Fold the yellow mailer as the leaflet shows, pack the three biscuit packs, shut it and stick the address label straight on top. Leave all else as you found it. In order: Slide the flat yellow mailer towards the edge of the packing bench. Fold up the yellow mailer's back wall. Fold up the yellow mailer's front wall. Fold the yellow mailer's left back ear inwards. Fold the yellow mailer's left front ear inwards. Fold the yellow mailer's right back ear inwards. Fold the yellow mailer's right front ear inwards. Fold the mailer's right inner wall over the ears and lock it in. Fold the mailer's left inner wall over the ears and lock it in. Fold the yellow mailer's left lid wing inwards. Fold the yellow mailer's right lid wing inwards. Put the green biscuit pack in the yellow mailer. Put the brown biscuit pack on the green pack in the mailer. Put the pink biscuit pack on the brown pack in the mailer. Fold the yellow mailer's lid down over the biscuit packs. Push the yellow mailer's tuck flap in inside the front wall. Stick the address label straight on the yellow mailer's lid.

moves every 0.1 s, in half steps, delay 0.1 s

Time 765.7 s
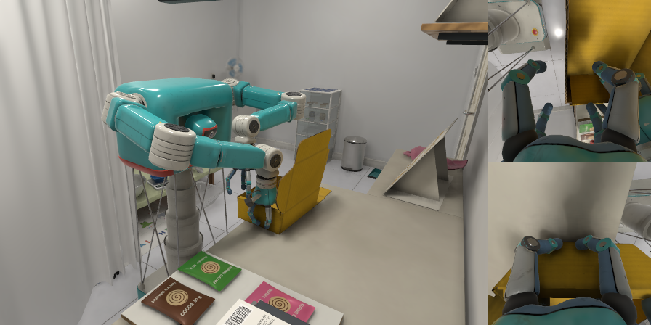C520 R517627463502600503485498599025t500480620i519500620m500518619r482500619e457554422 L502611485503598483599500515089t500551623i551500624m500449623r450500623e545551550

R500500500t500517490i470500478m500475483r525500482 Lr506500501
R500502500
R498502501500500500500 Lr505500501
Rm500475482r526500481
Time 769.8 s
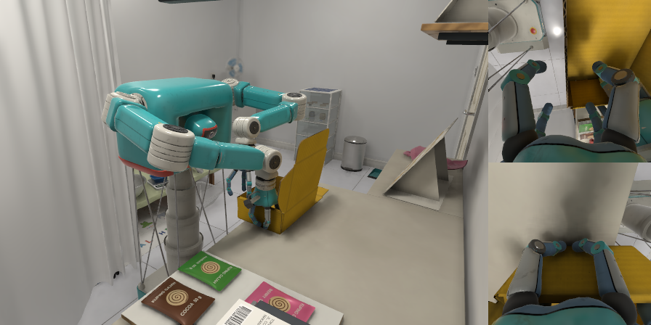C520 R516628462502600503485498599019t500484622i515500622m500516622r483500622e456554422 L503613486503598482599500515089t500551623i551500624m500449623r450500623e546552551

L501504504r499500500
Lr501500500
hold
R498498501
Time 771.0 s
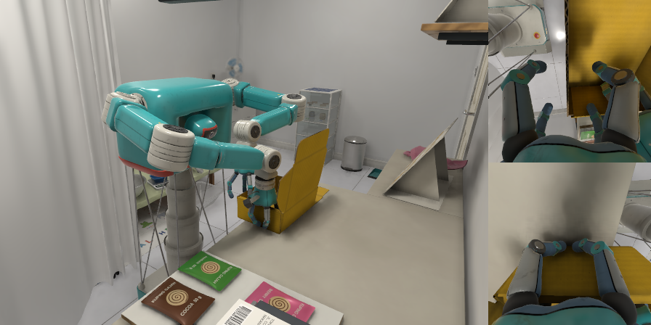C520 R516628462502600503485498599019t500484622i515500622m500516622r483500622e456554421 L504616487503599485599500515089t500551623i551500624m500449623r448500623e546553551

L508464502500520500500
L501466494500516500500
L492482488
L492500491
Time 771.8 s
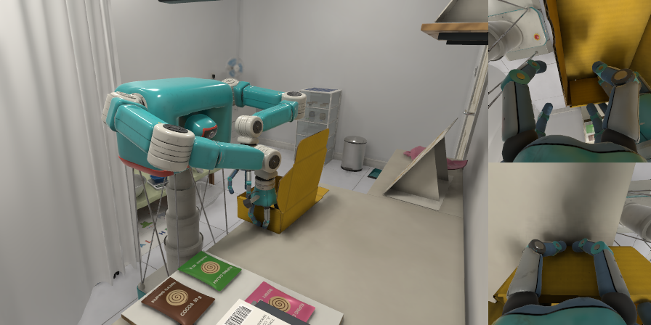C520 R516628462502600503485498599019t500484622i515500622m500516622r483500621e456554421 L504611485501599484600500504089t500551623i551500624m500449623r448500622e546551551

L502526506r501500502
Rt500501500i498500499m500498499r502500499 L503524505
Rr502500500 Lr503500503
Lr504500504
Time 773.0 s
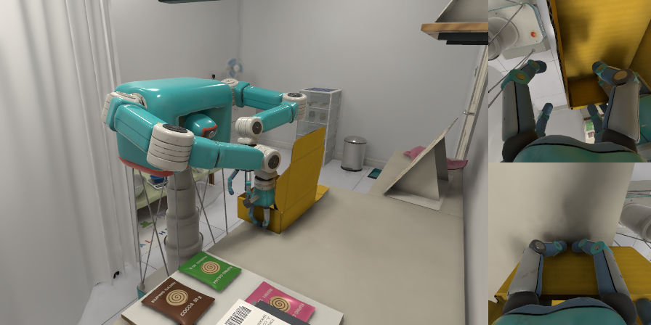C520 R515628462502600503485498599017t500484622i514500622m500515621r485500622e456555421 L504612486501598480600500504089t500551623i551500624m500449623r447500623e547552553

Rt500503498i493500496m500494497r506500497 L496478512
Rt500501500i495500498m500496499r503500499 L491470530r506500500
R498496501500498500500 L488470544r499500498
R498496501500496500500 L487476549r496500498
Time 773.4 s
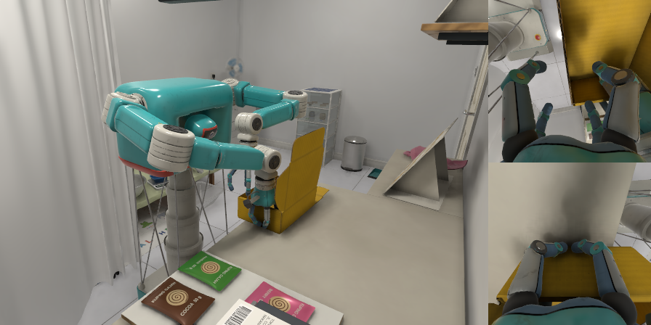C520 R516628462502600503485498599014t500486621i513500621m500514621r486500621e456554421 L503609488501599484600500504089t500551623i551500624m500449623r454500626e548550553

R500498500500494500500m500496498 L491486534r495500498
R498498501500494500500t500502499 Lr496500499
R498498501500494500500
R498498501500494500500
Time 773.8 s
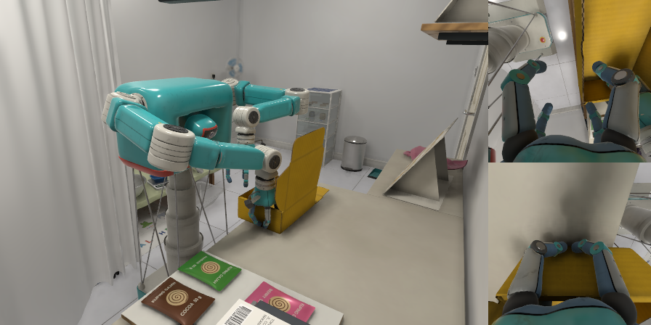C520 R516628462502600503481497598015t500486622i513500621m500514621r486500621e456554422 L502606495501599485600500504089t500551623i551500624m500449623r450500623e550548556

Ri494500497m500495497
R498496501500498500500m500494497r504500498
Rt500504498i492500496m500493496r505500497
Ri491500496m500492496r507500497
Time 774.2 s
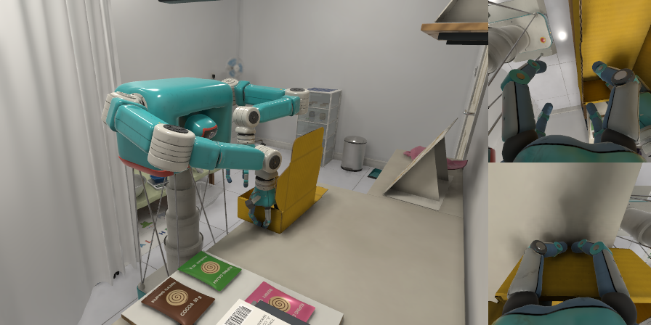C520 R516628462502600503479497598015t500486622i513500621m500514621r486500621e456554422 L502606495501599485600500504089t500551623i551500624m500449623r449500623e550548556

Rt500503498i493500497m500494497r505500498
Rt500501499i498500499m500498499r501500499
Rt500499500i501500500m500501500r499500500
Rt500497500i503500500m500502500r497500500
R498498501t500496500i504500500m500503500r496500500
Rt500495500i505500500m500504500r495500500
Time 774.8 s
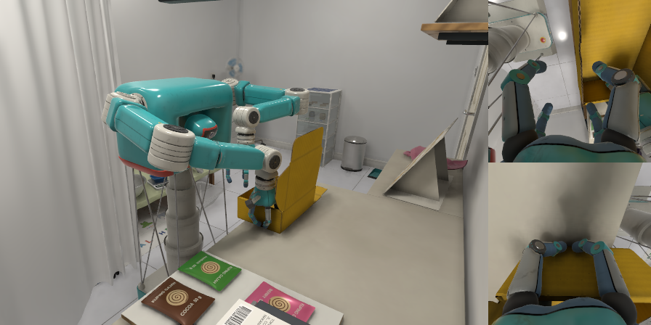C520 R516628462502600503479497598018t500484621i515500621m500516621r485500621e456554422 L502606495501599485600500504089t500551623i551500624m500449623r449500623e550548556

Rt500486501i514500501m500515501r486500501
Rt500479502i522500502m500524502r478500502
Rt500474502i528500502m500529502r472500502
Rt500478501i525500501m500524501r476500501
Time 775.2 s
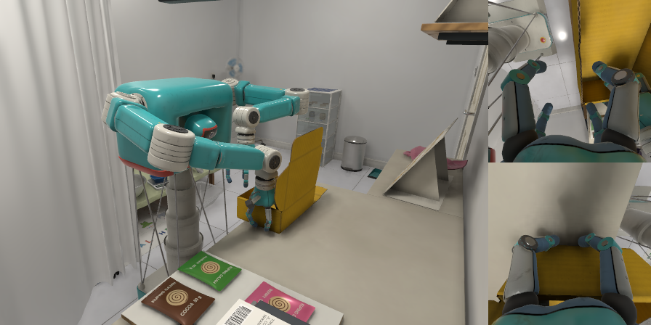C520 R516628462502600503478497598052t500467623i530500623m500532623r469500622e456554422 L502606495501599485600500504089t500551623i551500624m500449623r449500623e550548556

Rr484500500
hold
hold
hold
Rr499500500
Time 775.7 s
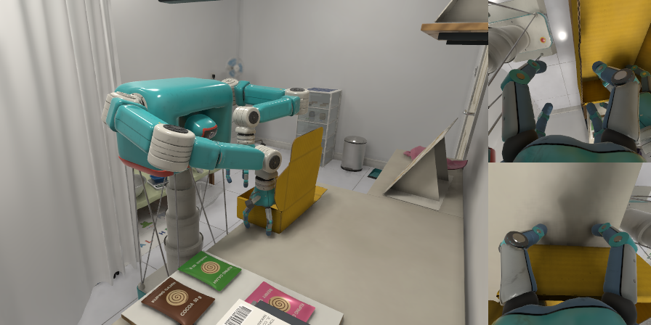C520 R516628462502600503478497598088t500449623i551500624m500551623r449500623e456554422 L502606495501599485600500504089t500551623i551500624m500449623r449500623e550548556

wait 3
R498494501
R497476502502500499500
R497454502503500498500
R497446502502502496500
R495446503503502498500
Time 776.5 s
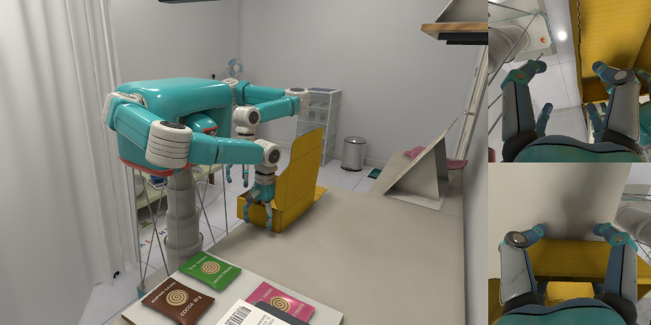C520 R515622463503600505479496598088t500449623i551500624m500551623r449500623e455552421 L502606495501599485600500504089t500551623i551500624m500449623r449500623e550548556

R496446501503500498500
R495444496505500497500
R494444494
R494448494503500498500
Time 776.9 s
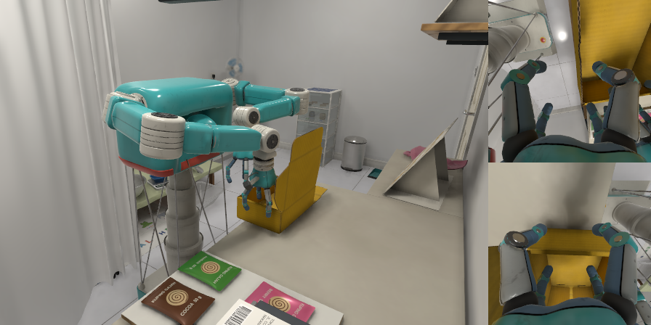C520 R515611462505600507479494598088t500449623i551500624m500551623r449500623e453547418 L502606495501599485600500504089t500551623i551500624m500449623r449500623e550548556

R496468498
R497488499
hold
hold
L533490529510492501500t500509500i508500500m500491500r491500500
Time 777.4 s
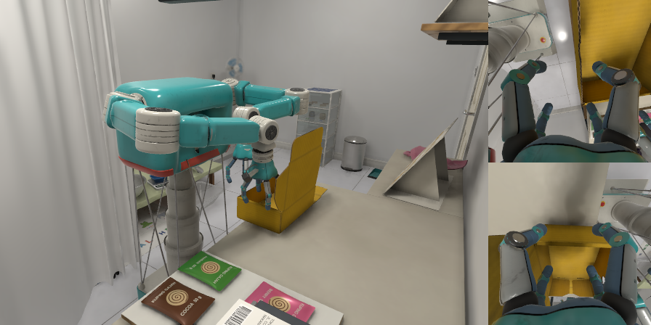C520 R514605462506599508479493598088t500449623i551500624m500551623r449500623e451543417 L502606495501599485600500504089t500551623i551500624m500449623r449500623e550548556

L568484556520484501500t500517500i517500500m500483500r483500500
L586482568521482503500t500522499i524500498m500476498r476500498
R502496506 L584484569518486502500t500526492i527500492m500474492r474500492
R519496528497502502500 L583488568510492501500t500525486i527500486m500473486r473500486
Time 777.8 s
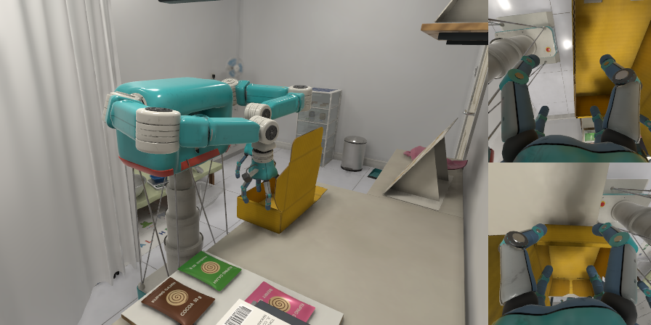C520 R514605462506599508479493598088t500449623i551500624m500551623r449500623e451543417 L513604505500600496599500513120t500567624i567500624m500434624r434500624e555545566

R536494555493504504500 L584494567504498499500t500526482i527500481m500473481r472500481
R545494569493504504500 L588498569t500519486m500480485
R545494569493504504500 L584498569
R542496568492504505500 L567498573502500499500e507484591
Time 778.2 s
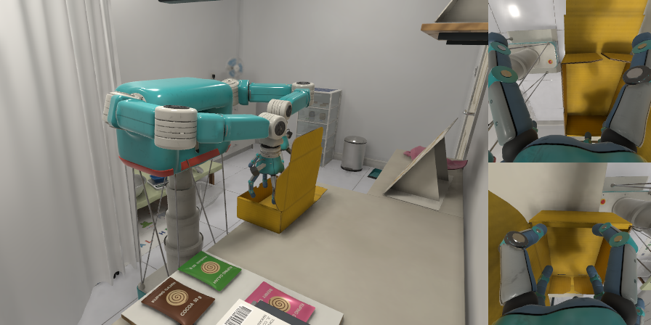C520 R521605471503600505481496598088t500449623i551500624m500551623r449500623e461543425 L532603519500600501599500517126t500598607i598500607m500404608r402500606e561544585

R539500567493502507500 L551500581504500499500r499500499e502484587
R529522562502502511500 L525506593507500500500
R516548554512500518500 L505510602511500502500
R509560549516500521500 L495508606511500502500
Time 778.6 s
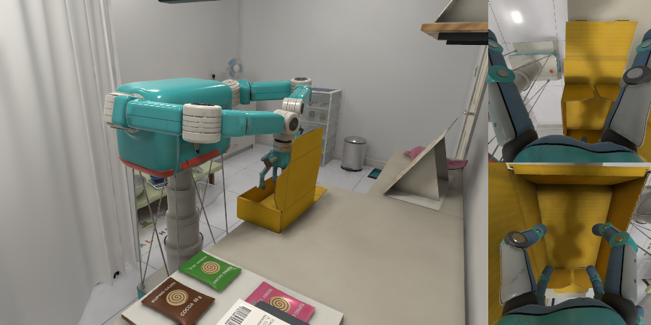C520 R529607485497600502483497599088t500449623i551500624m500551623r449500623e473545440 L543604537500600503599500517126t500601603i601500603m500400605r398500603e561542605

R499566546516500521500 L492510608511500502500
R485560539509500513500 L492510608511500502500
R475548528 L492516604511498502500
R474526519500498500500 L486536584508496502500
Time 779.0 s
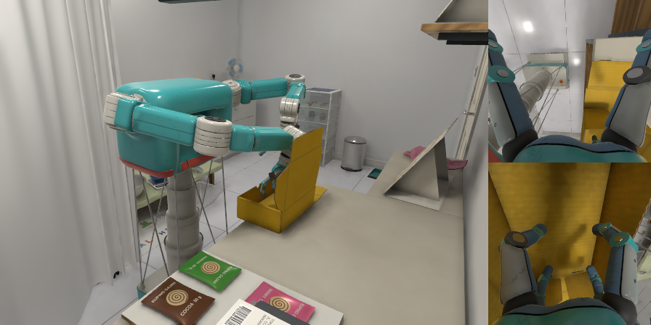C520 R529621495483598512484485598088t500449623i551500624m500551623r449500623e478556449 L542606561498599511599500517126t500601603i601500603m500400605r398500603e557539624

R479508512501496497500 L482556564507492500500
R484498508499496498500 L482568553506490501500
R486496507500496500500 L481564548506490501500e490518525
R490496507 L488540532
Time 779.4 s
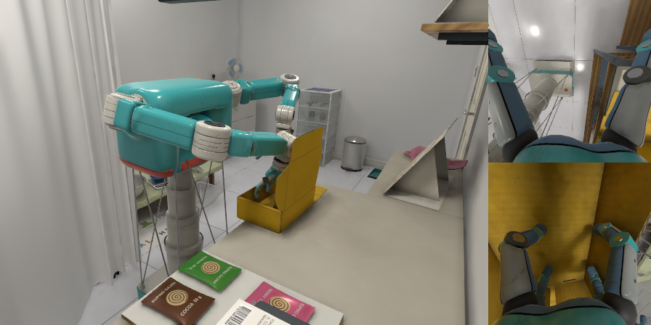C520 R524625498483598511482486597088t500449623i551500624m500551623r449500623e477558448 L539617576496599517598500522126t500601603i601500603m500400605r398500603e552542635

R496498498499498498500
R508500473493498490500
R519500449488500482500
R523502437485500477500
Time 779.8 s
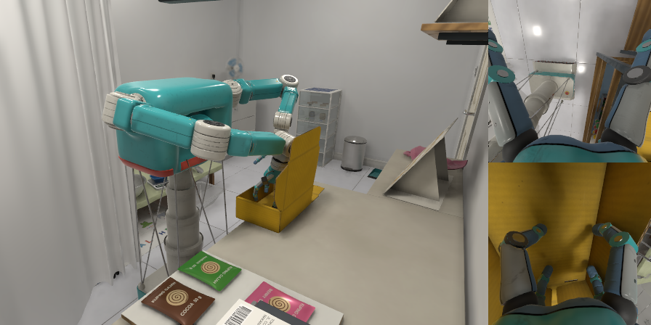C520 R524625496485598509480488597088t500449623i551500624m500551623r449500623e476557447 L538623580496598518597500524126t500601603i601500603m500400605r398500603e551544637

R523502440486500478500
R514500462491500487500
hold
hold
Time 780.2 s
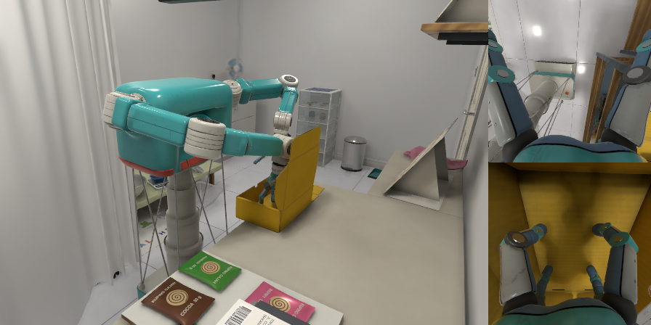C520 R529625484499600500479500598089t500449623i551500624m500551623r449500623e473554441 L538623580496598518597500524126t500601603i601500603m500400604r398500603e551544637

R498496501
R498498501
R498506501500502500500 L503498501
R497516502 L506502501
R494522502500502500500 L506524501494500499500
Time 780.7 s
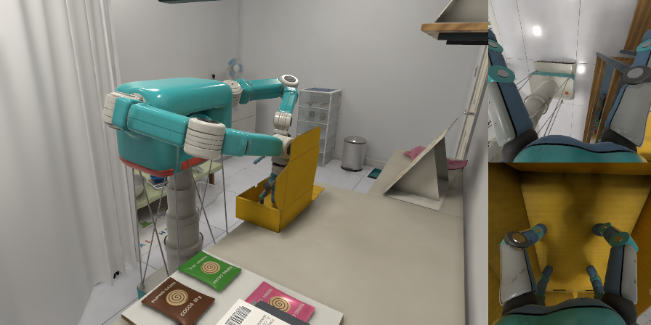C520 R529626484500600500480500598089t500449623i551500624m500551623r449500623e473554441 L538623580496598518597500524126t500601603i601500603m500399604r398500603e551544637

R494520502499504498500 L502548499489500498500
R497514502 L498560501486500497500
L500562500488500496500
R497514502500500500500i501500500 L507552496488500496500
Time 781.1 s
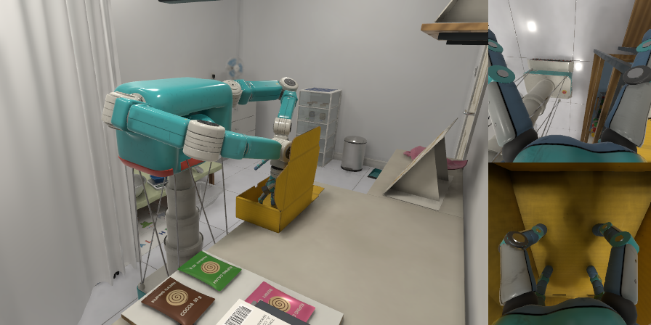C520 R528628484500600500481500598089t500449623i551500623m500552623r449500623e473556441 L539632580497599512597500524126t500601603i601500603m500399604r398500603e551548638

L513538491489500498500
L520522487489500498500
R497512502i501500501 L523506485491500497500
Rr499500501 L517482489496500498500
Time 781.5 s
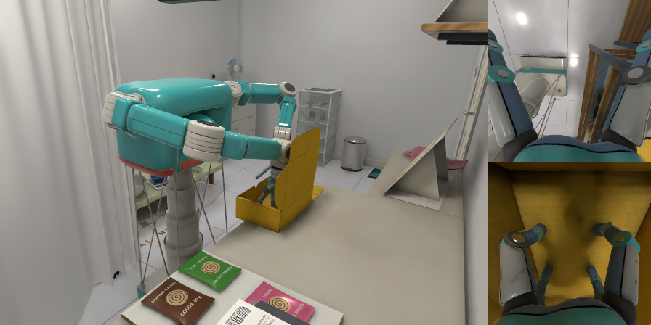C520 R528629484500600500481500598089t500449623i551500622m500552623r449500623e473556441 L541641578499600504597500524126t500601603i601500603m500399604r398500603e550553639

L507462496503500501500
Rm500499501 L502454499506500501500
L500452500506500501500
L498448497506500501500e504468495
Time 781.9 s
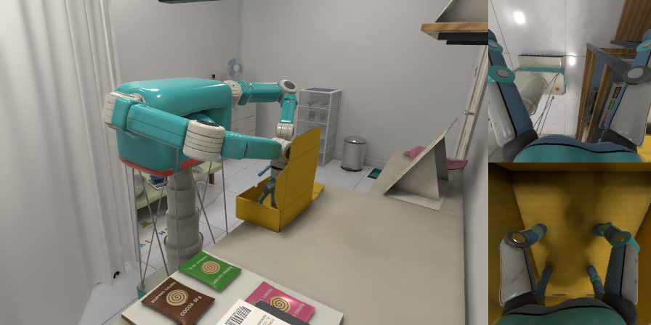C520 R528628484500600500481500598089t500449623i551500623m500552623r449500623e473556441 L544635576500600504597500524126t500601603i601500603m500399603r399500603e550550639

L496444493507500503500
L495440489507500503500
Ri502500501 L493438486507500503500r498500498
Rm500499500 L493438478507500500500
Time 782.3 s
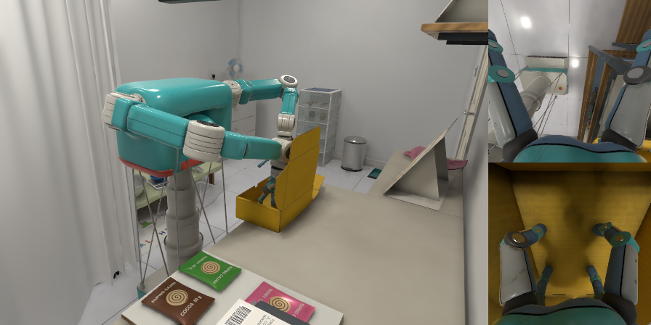C520 R528628484500600500481500598089t500449623i551500623m500551623r449500623e473556441 L543624575498600508597500523126t500601603i601500603m500399603r400500605e551544637

L490438471506500501500r497500497
L487440463504498502500r497500496
Ri502500501 L486444454503498501500
Rr498500501 L482452447500500500500r497500496
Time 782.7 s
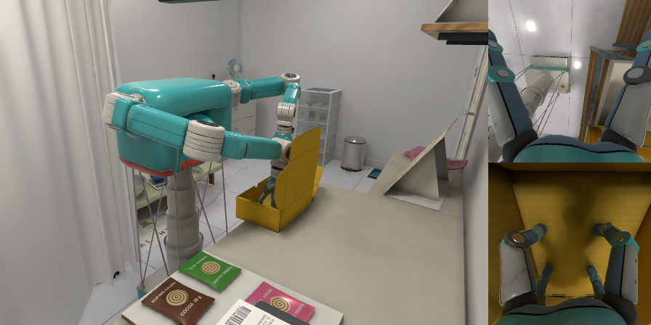C520 R529628484500600500481500598089t500449623i551500623m500551623r449500623e473556441 L540611569497599513597500524126t500601603i601500603m500399603r399500604e554540631

L480460448496500501500r496500495
L486476468r495500494
Rr498500500 L495492489497500499500r494500493
L499498498r494500492
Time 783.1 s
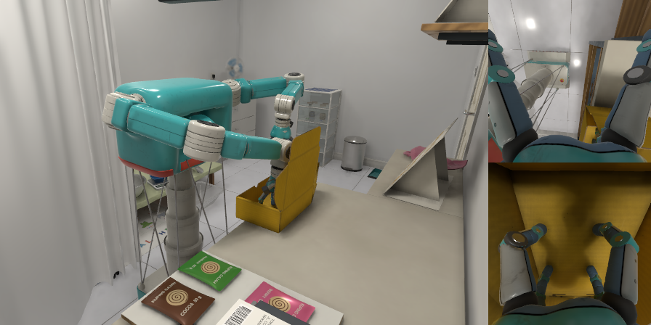C520 R529628484500600500481500598089t500449623i551500623m500551623r449500624e473556441 L537603560497599512597500524126t500601603i601500603m500398603r401500606e557538622

Rr497500500 Lr494500492
Lr494500492
L503500498497504499500t500497502i496500504m500504504r497500496
L519512492484516501500t500488509i487500510m500513510r507500505
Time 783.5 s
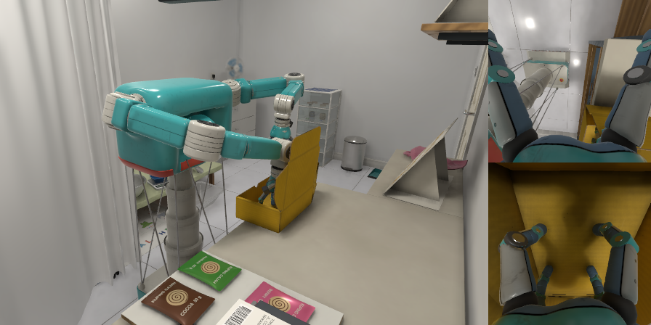C520 R529628484500600500481500598089t500449623i551500623m500551623r449500623e473556441 L537603560498599511597500524126t500601603i601500603m500398603r399500604e557538622

Ri503500501 L533524485470528505500r507500505
L536520481469526508500t500490507i489500508m500512508r505500503
L530510480476518511500t500494504i490500507m500511507r500500499e489504524
L525504479481510515500i491500506m500511507r498500497e493500512
